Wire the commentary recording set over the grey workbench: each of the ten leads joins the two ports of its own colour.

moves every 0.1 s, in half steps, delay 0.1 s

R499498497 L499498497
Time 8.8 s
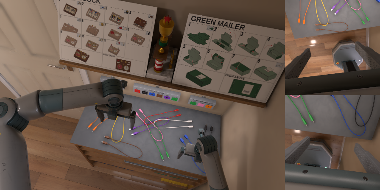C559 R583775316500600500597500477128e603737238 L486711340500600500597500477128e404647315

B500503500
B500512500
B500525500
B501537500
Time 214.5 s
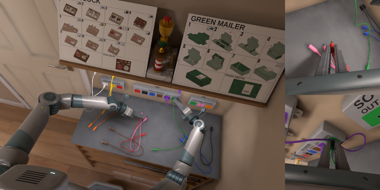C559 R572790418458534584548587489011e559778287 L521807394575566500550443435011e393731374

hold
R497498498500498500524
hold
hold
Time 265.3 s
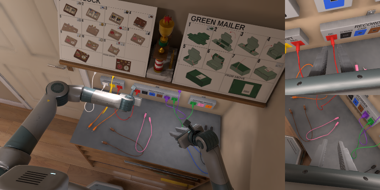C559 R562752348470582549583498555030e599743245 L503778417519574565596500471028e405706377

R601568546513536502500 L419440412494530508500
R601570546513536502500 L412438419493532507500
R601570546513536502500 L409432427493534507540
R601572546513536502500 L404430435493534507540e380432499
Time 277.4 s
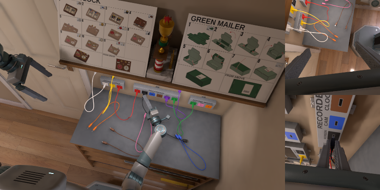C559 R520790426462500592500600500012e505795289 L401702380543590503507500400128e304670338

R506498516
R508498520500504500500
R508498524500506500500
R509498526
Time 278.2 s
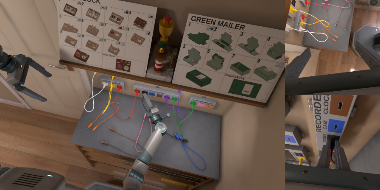C559 R521790428462500592500600500012e506794292 L401701379543590504507500400128e304670338

R506498513500506500500
R504498505500504500500
R503498499
R502498494
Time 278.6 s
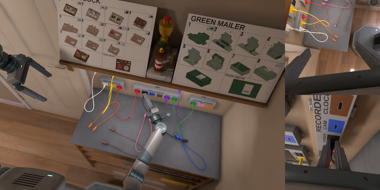C559 R521790428461500592500600500012e506794292 L401702381543590503507500400128e304670338

R502498494500502500500
hold
hold
hold
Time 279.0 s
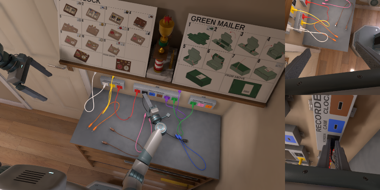C559 R521790428462500593500600500012e506794291 L401702381543590503507500400128e304670338

hold
hold
Re528504487
Re558506474
Re584506465
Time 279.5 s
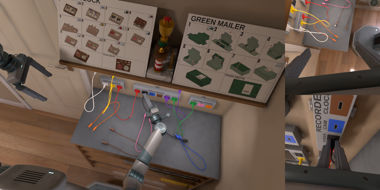C559 R521790428462500593500600500012e509795289 L401702380543590503507500400128e304670338

R502496494e593502466
Re596496468
Re595490473
Re595484477
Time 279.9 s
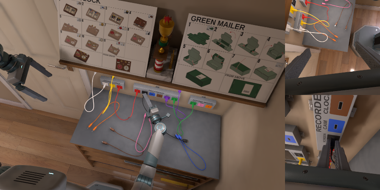C559 R521790428462500593500600500012e525795283 L402702380543590503507500400128e304670338

Re593478483
Re590474488
Re584470494
Re577468496
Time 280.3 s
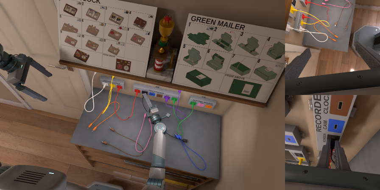C559 R521790428463500593500600500012e540791280 L401702380543590503507500400128e304671338

Re569466501
Re563468504
Re552470506
R502498494
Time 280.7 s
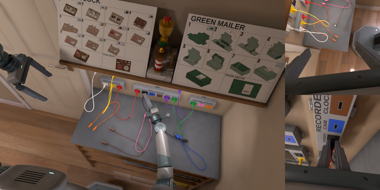C559 R521790428463500593500600500012e551785281 L401702380543590503507500400128e304671338

hold
R502498494500500500500
hold
hold
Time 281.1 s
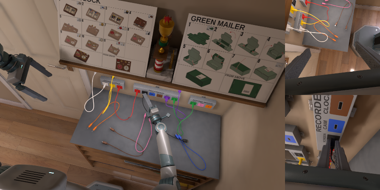C559 R521790428462500593500600500012e553784281 L401702380543590503507500400128e304670338

R502498494500500500523
hold
hold
hold
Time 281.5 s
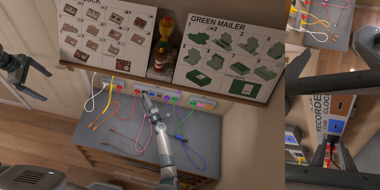C559 R521790428463500593501600500035e554784280 L401702380543590503507500400128e304670338

R501498496
R507498478
R516496455
R521496432501496498500e533498443
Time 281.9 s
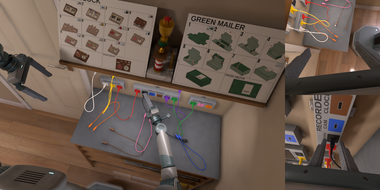C559 R522790425463500593501600500035e555784277 L401702381543590503507500400128e304670338

R518496423503490495500
R513496420503480488500
R506494422504472483500
R506490427504466479500
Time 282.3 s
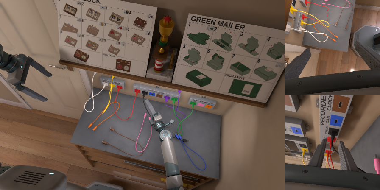C559 R524790412454502589506600502035e562783267 L401702380543590503507500400128e304670338

R504492426503462478500
R511488426501462474500
R514488425499462473540
R520484427496464471540
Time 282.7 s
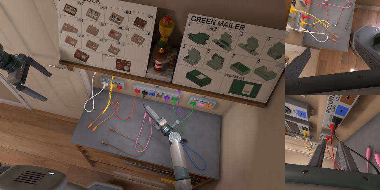C559 R526788397435511575522597506068e572776262 L402702380543590503507500400128e304670338

R523484429494466469540
R528484432493468467540e577420494
R531486432492470466535
R534484431489472466500
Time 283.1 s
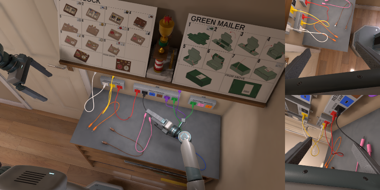C559 R530786387426525563538592507128e585763260 L402702380543590503507500400128e304671338

R537484434486476464500
R541482436484478463500
R542482437483480460500
R546482439482482462500
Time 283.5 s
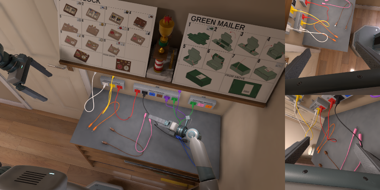C559 R537783376427547549557582506128e596748258 L402702380543590503507500400128e304671338

R547480440482486462500
R550480440481488461500
R553480442482492459500
R554478445480494458500
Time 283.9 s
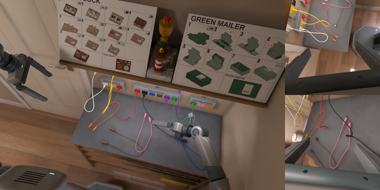C559 R547780364440571537577564502128e602734256 L402702380543590503507500400128e304671338

R556478446480498458500
R556476449479500459500
R558476450479502459500
R561474452481504461500
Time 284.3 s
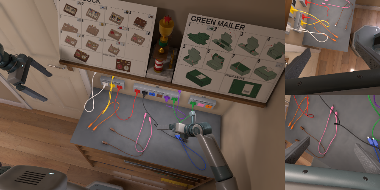C559 R556776357457586528589546496128e605724255 L402702380543590503507500400128e304671338

R562472455482506459500
R562472457482510459500
R563470463482512459500
R562472472482514462500
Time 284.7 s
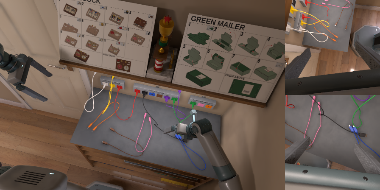C559 R567772349481596520597522487128e606719256 L402702380543590503507500400128e304671338

R558474481483514464500
R546478490487512472500
R534484496490508479500
R518490498
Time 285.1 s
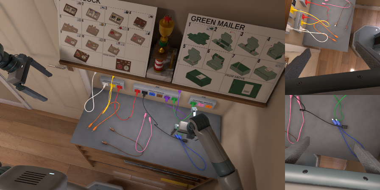C559 R576768347500599512598503478128e606718261 L402702380543590503507500400128e304670338

R507494497499502494500
hold
hold
R498498499500500500500
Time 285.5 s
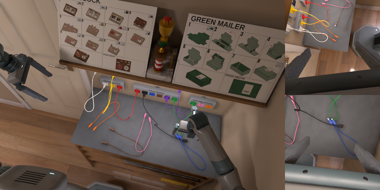C559 R577768347503599512597500477128e606718262 L402702380543590503507500400128e304671338

hold
R498500499500502500460
R499500487503510495460
R498500477508522488460
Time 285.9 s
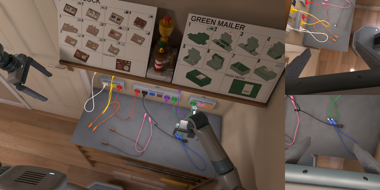C559 R577768347503599512597500476091e606718262 L402702380543590503507500400128e304671338

R499502466511532483460
R497504462513538480460
R498510460512542479479
R497512464512542479500
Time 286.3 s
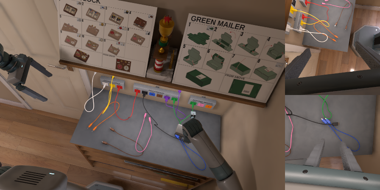C559 R577769341518597517589492455033e607717257 L402702380543590503507500400128e304671338

R501520467512542479500
R500524471513540480500
R501530477513540480500
R504532483513540480500
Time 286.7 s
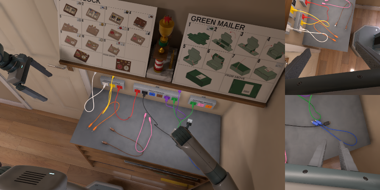C559 R577773336534592518574486434033e606721257 L402702380543590503507500400128e304671338

R506534492513542477500
R507536497513542477500e482544545
R506536502513542477500e483530554
R508536506514540478500e484516557
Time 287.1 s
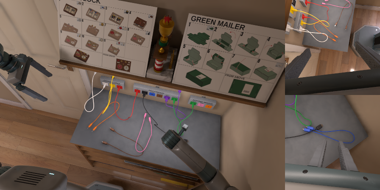C559 R578779335550586514552483416033e603728264 L402702380543590503507500400128e304670338

R508534510513540480500e486498568
R508534513513540480500e486480578
R510530514512542479500e488458590
R510530514513542477500e483452597
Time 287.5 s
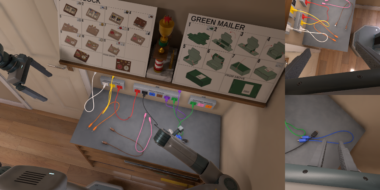C559 R580786338563578507528485405033e600726277 L402702380543590504507500400128e304670338

R512528515514542478500e476456597
R512528515513540480500e469466593
R510528517513540480500e463474591
R509528518513540480500e461478587
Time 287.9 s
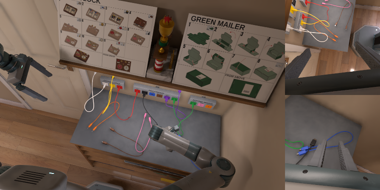C559 R582791341573568495502491400033e596719293 L402702380543590503507500400128e304670338

R510536528512538482500e452494586
R512544539511532483500e450514575
R514558558508522488500e449530565
R516566569504514493500e450536556
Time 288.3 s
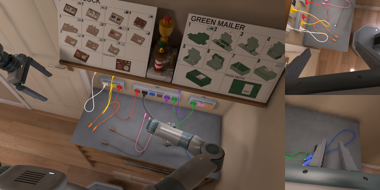C559 R584799348578561484481498402033e588720307 L402702380543590503507500400128e304670338

R516558566
R512544551
R507524529
hold
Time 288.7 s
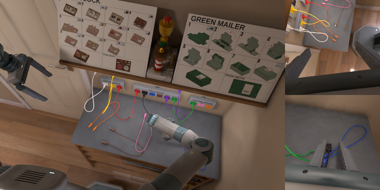C559 R586808358578560482478499403033e581725313 L402702380543590503507500400128e304671338

hold
hold
hold
R508512498502500501495
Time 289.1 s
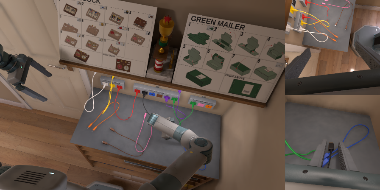C559 R587808358578560482478500402033e581725313 L402702380543590503507500400128e304671338

R517524497
R521534495
R518534495501498498500
R512532496
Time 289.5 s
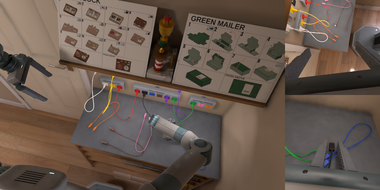C559 R589813358578560482478500402028e581728312 L402702380543590503507500400128e304671338

R507530497
R503524495500500500500
R502516497
R501508498
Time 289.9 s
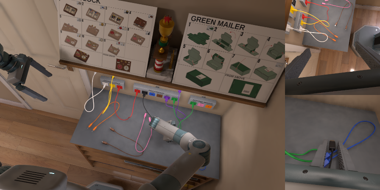C559 R590817357578560483478500402028e580730312 L402702380543590503507500400128e304671338

hold
hold
R501500498500500500472
hold
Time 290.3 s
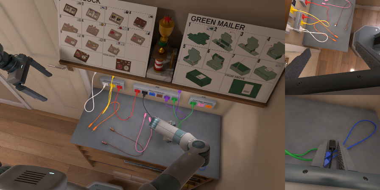C559 R591818358578560483479500402017e580731312 L402702380543590503507500400128e304671338

hold
hold
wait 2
R499500497502500501511
hold
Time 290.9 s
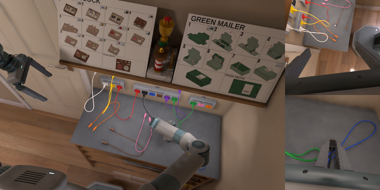C559 R591818358578560483478500402025e580731312 L401702380543590503507500400128e304671338

hold
R501498498
R499490497e497490508
R497474498
R490458501
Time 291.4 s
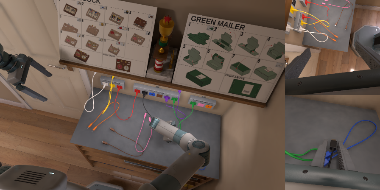C559 R590817357578560483479501402028e581729312 L402702380543590503507500400128e304670338

R483446503
R481448504
R482458502
R487472501
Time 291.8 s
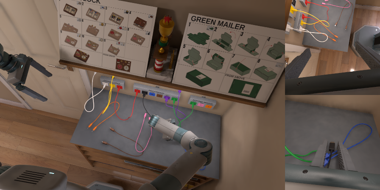C559 R588809358578560483479501402028e582725312 L402702380543590503507500400128e304670338

hold
hold
R499498497
hold
hold
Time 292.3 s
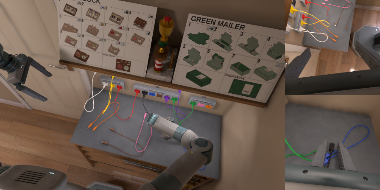C559 R586807358578560483478501402028e582725313 L402702380543590503507500400128e304670338

hold
hold
R498500499
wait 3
R508504496501500513500
R514508493504500527500
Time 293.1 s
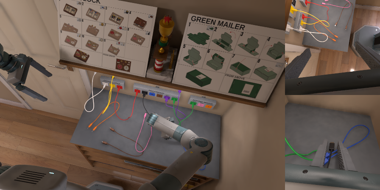C559 R586807359578560483478501402028e582725312 L402702380543590503507500400128e304670338

R521512490507500536500
R520516492509500537500e546476446
R516524494506500531500e531484461
R511532498505498521500
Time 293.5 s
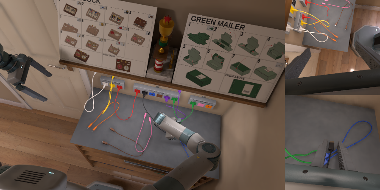C559 R590810357563577486478500402028e590721303 L402702380543590503507500400128e304671338

R506538499502498511500
R504538498
R502530497
R502522497
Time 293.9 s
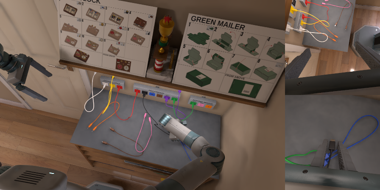C559 R590816357559580487479499402028e590723302 L402702380543590503507500400128e304670338

hold
hold
R501500498
R501500498500500500472
